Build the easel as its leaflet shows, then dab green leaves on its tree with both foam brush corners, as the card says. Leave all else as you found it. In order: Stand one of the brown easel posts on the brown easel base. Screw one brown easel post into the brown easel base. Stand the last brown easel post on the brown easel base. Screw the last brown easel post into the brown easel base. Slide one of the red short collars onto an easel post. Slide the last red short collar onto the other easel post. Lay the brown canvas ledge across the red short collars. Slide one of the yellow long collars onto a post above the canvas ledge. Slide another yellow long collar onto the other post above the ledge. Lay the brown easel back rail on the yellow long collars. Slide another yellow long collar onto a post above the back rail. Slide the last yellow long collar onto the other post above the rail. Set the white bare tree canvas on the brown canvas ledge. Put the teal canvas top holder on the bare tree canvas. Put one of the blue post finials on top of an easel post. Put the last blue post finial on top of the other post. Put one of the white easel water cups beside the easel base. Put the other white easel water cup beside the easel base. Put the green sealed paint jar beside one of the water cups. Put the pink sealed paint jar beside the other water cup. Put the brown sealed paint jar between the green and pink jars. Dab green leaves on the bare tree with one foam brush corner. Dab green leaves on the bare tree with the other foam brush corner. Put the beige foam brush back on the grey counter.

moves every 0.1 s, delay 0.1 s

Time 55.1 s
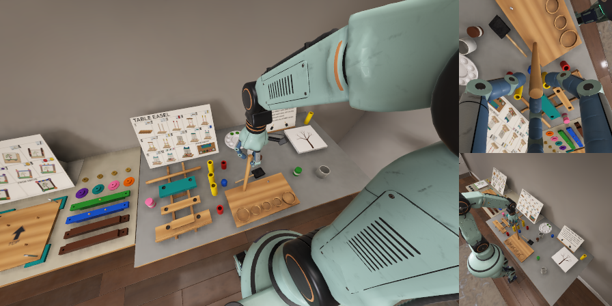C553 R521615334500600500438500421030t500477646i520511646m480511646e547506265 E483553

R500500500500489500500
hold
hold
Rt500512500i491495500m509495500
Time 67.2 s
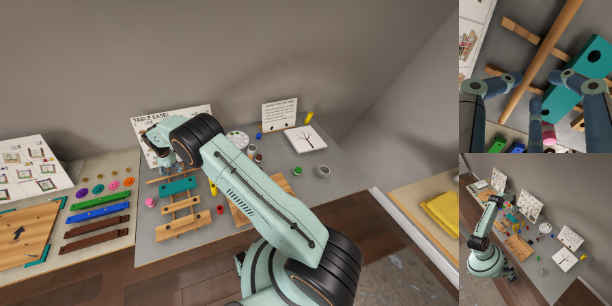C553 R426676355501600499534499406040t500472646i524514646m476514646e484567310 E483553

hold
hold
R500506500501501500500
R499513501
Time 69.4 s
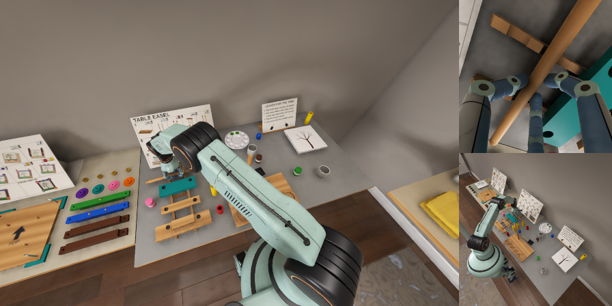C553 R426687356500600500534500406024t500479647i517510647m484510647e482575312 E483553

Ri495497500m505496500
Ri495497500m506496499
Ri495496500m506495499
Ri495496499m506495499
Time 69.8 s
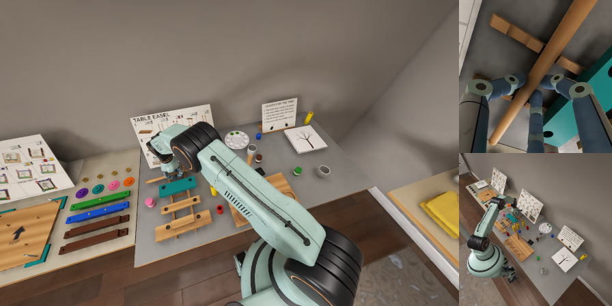C553 R426687356500600500534500406019t500477647i512508647m488508648e482575312 E483553

Rt500501500i494496499m506495499
Ri494496499m506495499
Ri494496499
Rt500507497i494495495m508494494
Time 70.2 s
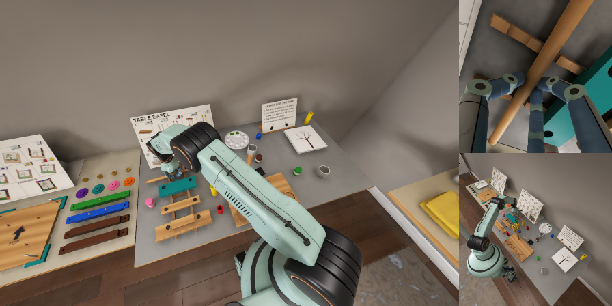C553 R426687356500600500534500406013t500475648i508506648m493506648e482575312 E483553

Rt500513495i488492491m513491490
Rt500517493i484490488m517489487
R500496500t500516493
R500488500
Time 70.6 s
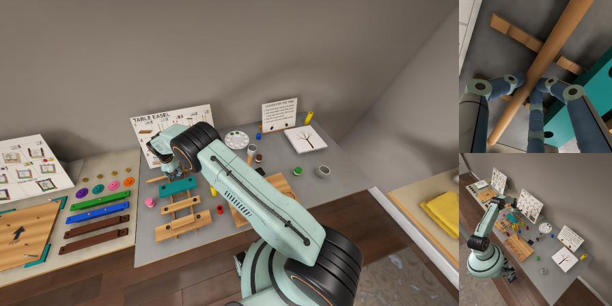C553 R426687356500600500534500406010t500476647i506504646m494504647e482575312 E483553

R500483500
R500483500
R500488500
R500494500
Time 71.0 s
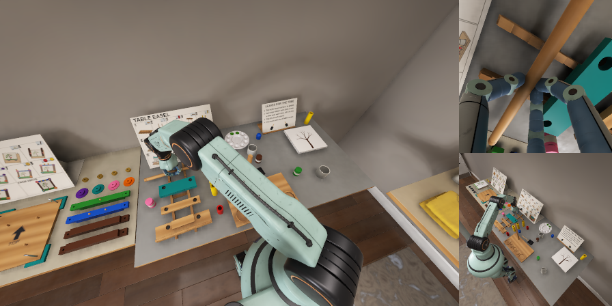C553 R426681356500600501534501406009t500476647i506505646m495505647e483571311 E483553

hold
hold
R500492500
R500482500
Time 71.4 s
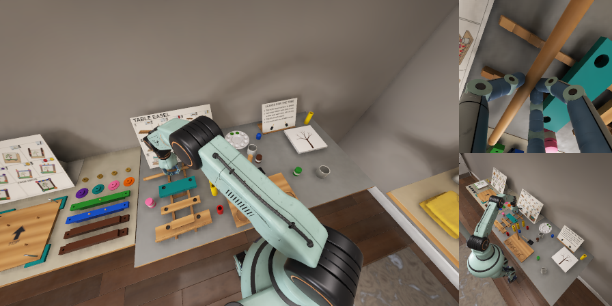C553 R426680356500600500534500406009t500476647i506505646m495505647e483570311 E483553

R500471500
R500464500
R500461500
R500463500
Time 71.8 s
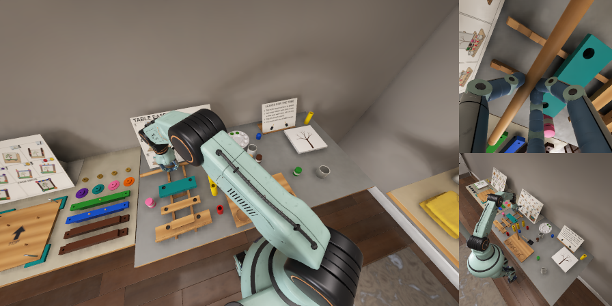C553 R426668356500600501534501406009t500476647i506505646m495505647e485562309 E483553

R500471500
R500482500
R500491500
hold
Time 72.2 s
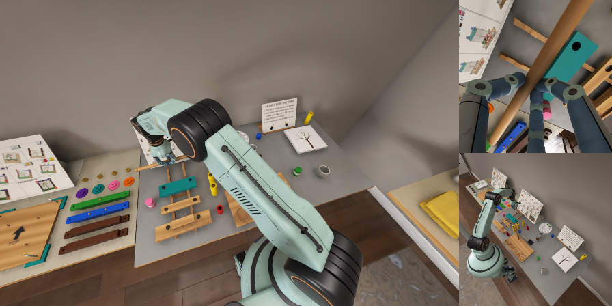C553 R426655356500600501534501406009t500476647i506505646m495505647e487556307 E483553

hold
hold
B499497500
B498493500
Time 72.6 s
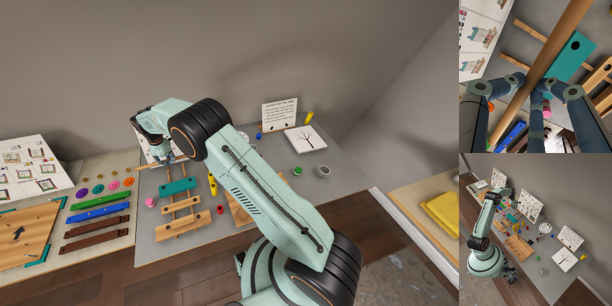C553 R426655356500600500534500406009t500476647i506505646m495505647e488555307 E483553

B497487500
B495482499
B494477499
R501499500 B493473499
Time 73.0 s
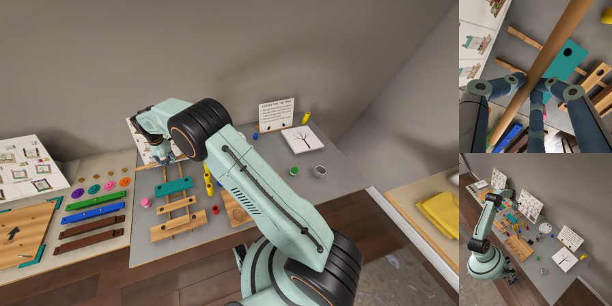C553 R426655356500600500534500406009t500476647i506505646m495505647e486556307 E483553

B492470499
B491468499
B491466499
B491464499
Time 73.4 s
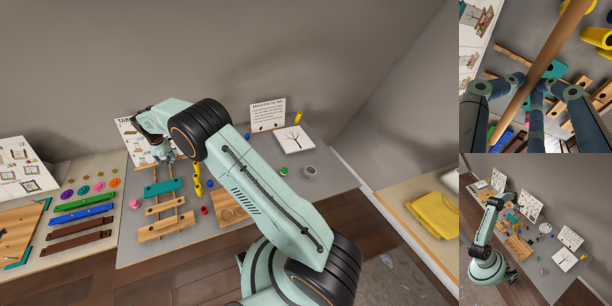C553 R426655356500600500534500406009t500476647i506505646m495505647e485556307 E483553

B490464499
B490465499
B491466500
B492469500
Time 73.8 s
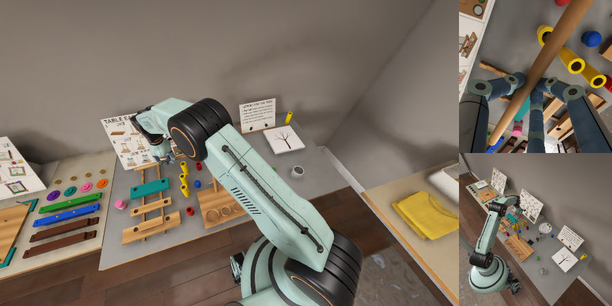C553 R426655356500600500534500406009t500476647i506505646m495505647e485556307 E483553

B492471499
B493474499
B494479499
B496483499
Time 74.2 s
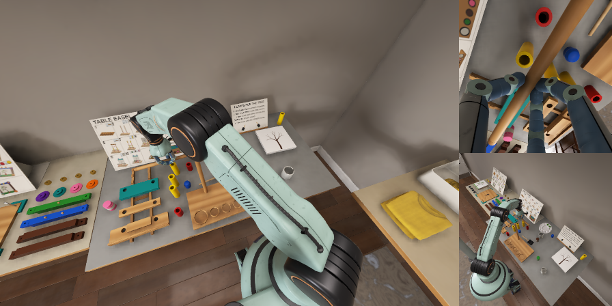C553 R426655356500600500534500406009t500476647i506505646m495505647e486556307 E483553

B497488500
B498493500
hold
hold
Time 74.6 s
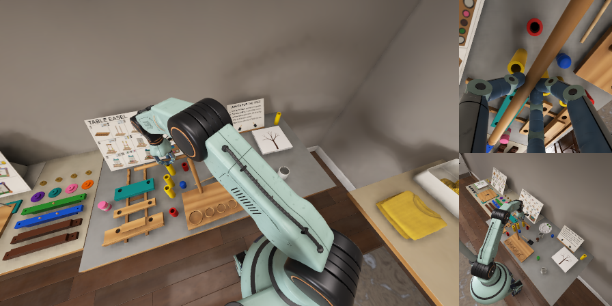C553 R426655356500600500534500406009t500476647i506505646m495505647e487556307 E483553

hold
hold
hold
hold
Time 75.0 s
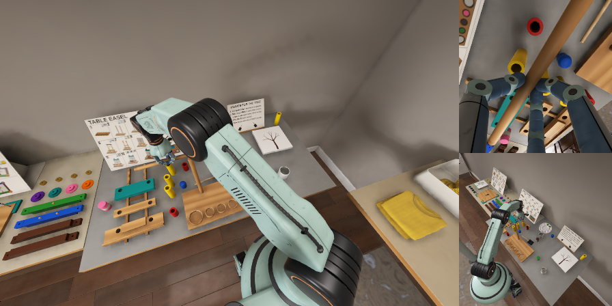C553 R426655356500600500534500406009t500476647i506505646m495505647e488556307 E483553

hold
R504499499498504502500
R508497499496508503500
R515495499492511504500
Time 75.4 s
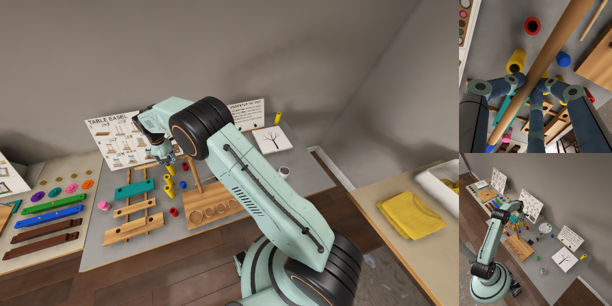C553 R427655355499600499532499405009t500476647i506505646m495505647e489555307 E483553

R521494498487515504500
R525493498483518503500
R527492498481520502500
R527493498481522501500
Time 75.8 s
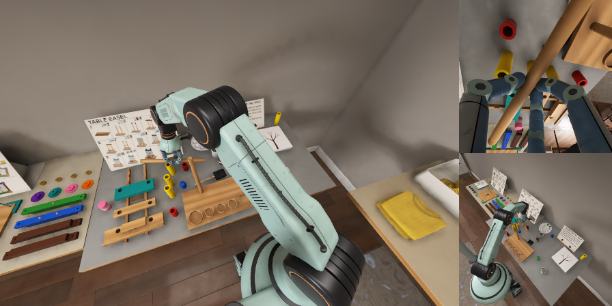C553 R435652354492598482511483402009t500476647i506505646m495505647e495551311 E483553

R527493498481522500500
R525493498482522498500
R525494497482522496500
R524495498482521496500
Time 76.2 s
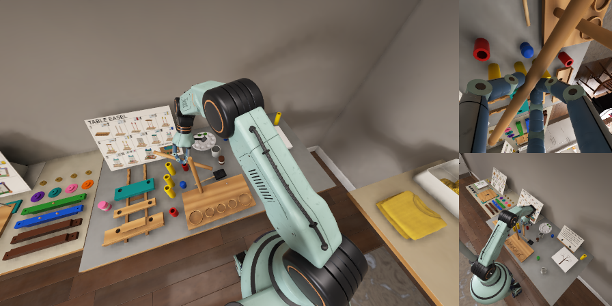C553 R447649352481589458475455415009t500476647i506505646m495505647e504550318 E483553

R523495498481521495500
R523495498481520494500
R522495498482520494500
R522495498481520493500
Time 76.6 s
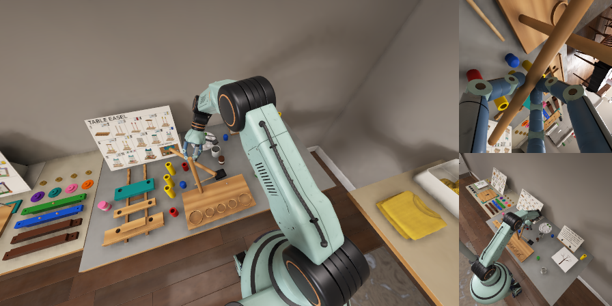C553 R458646351472577442447437443009t500476647i506505646m495505647e511552323 E483553

R522495498481519493500
R523495498480519492500
R522495498480518492500
R522495497480518492500
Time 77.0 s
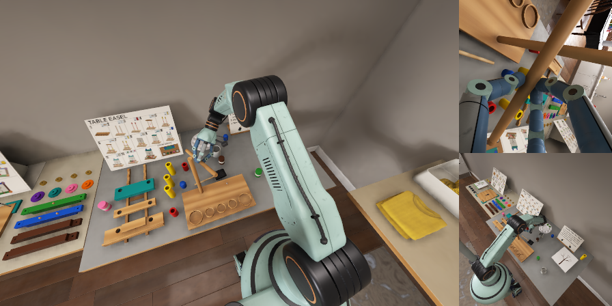C553 R466644350462564433429433476009t500476647i506505646m495505647e518553328 E483553

R522495497479517491500
R522495497479517491500
R522496497479516492500
R523496497478516493500
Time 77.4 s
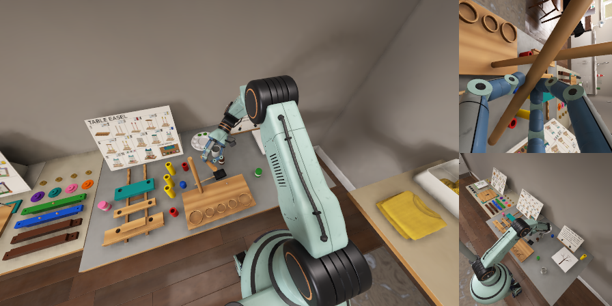C553 R476641349449546427420444522009t500476647i506505646m495505647e526555332 E483553

R524496497478516493500
R524496496478515494500
R524496495477515495500
R525498495477516496500
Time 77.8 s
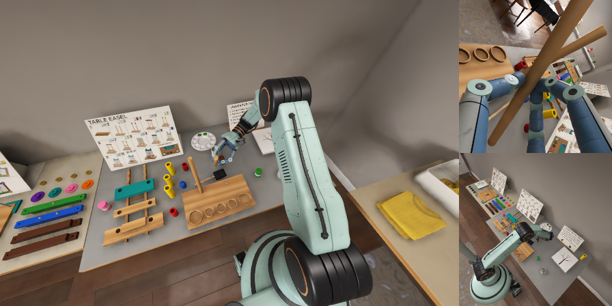C553 R487638347435527429425466556009t500476647i506505646m495505647e535556335 E483553

R525501495477516497500
R521504495479513499500
R515507496482510501500
R509509497486506501500
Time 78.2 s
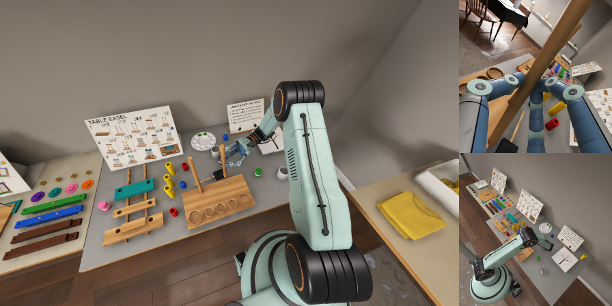C553 R496639346421507440439491579009t500476647i506505646m495505647e545560338 E483553

R504508498491503500500
R500504499495501500500
hold
hold
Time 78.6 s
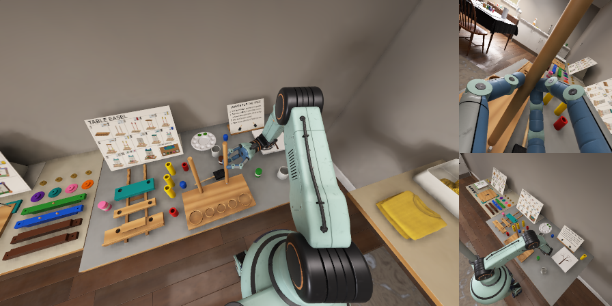C553 R498641345418500443443501582009t500476647i506505646m495505647e548565340 E483553

hold
R499504502
R499508503
R499509502
R499508501
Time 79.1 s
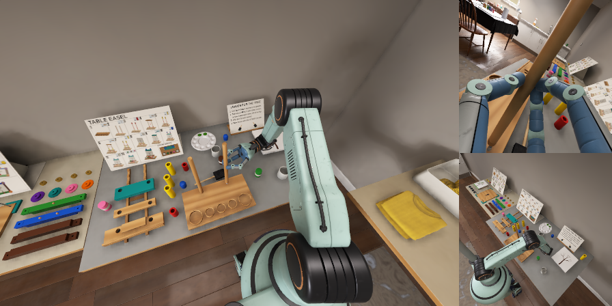C553 R497643346418499443443501582009t500476647i506505646m495505647e548567341 E483553

hold
R500501500
R500500500501500499500
hold
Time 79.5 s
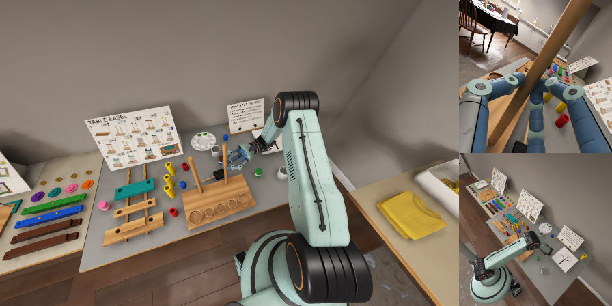C553 R497645346418499443443501582009t500476647i506505646m495505647e548569342 E483553

R500500500500500500500
hold
R500501500499500501500
R500503500
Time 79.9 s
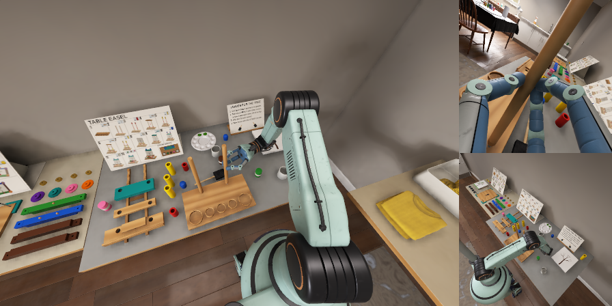C553 R497645346418500443443501582009t500476647i506505646m495505647e548568342 E483553

R500504500
R500504500
R500504500
R500500500
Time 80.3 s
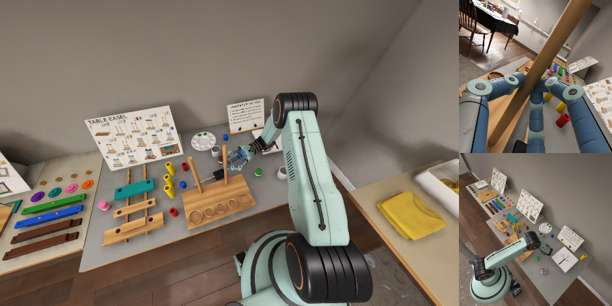C553 R497646346418499443443501582009t500476647i506505646m495505647e548570342 E483553

hold
hold
hold
hold
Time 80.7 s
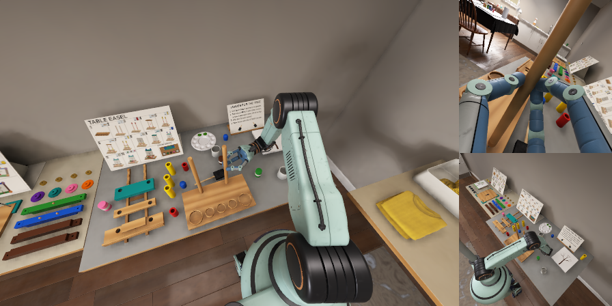C553 R497647346418499443443501582009t500476647i506505646m495505647e548570342 E483553

hold
R500497500
R500494500
hold
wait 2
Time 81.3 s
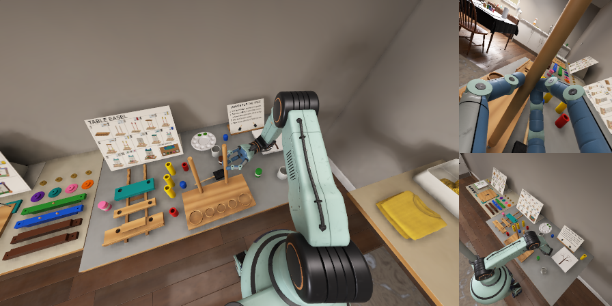C553 R497645346418499443443501582009t500476647i506505646m495505647e548569342 E483553

R500501500
R501503500499500500500
R501505501
R501505501
R500504500
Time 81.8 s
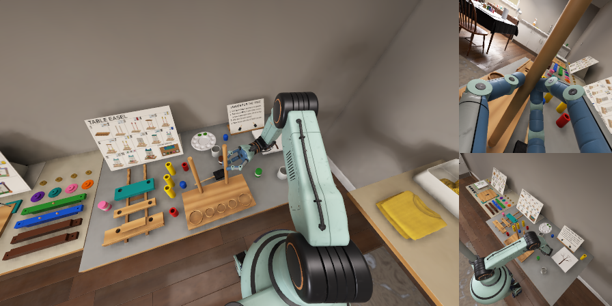C553 R497646346418499443443502582009t500476647i506505646m495505647e548570342 E483553

R500503500
R500502500
R500502500
R500503500
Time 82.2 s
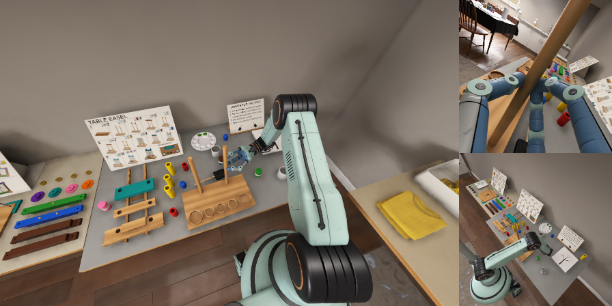C553 R498648346418499443443502582009t500476647i506505646m495505647e548572343 E483553

R500503499
R499499500
R499499500
hold
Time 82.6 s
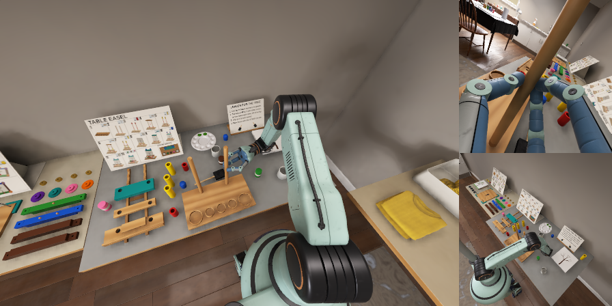C553 R498648346418499443443502582009t500476647i506504646m495504646e548572343 E483553

hold
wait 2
R499500500500503500500
R500500499500506500500
R500500499500508500500
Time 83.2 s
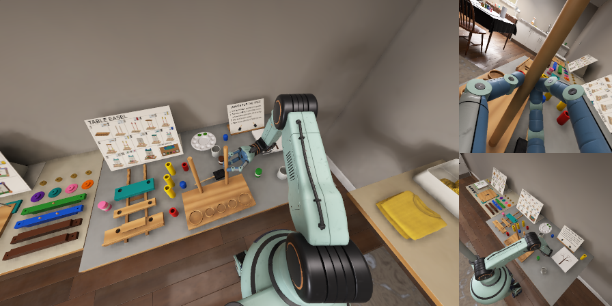C553 R498648346416499445445502583009t500476647i506504646m495504646e549572342 E483553

R500500499499509500500
R500500499500509499500
R500500499500509499500
R500500498500509500500
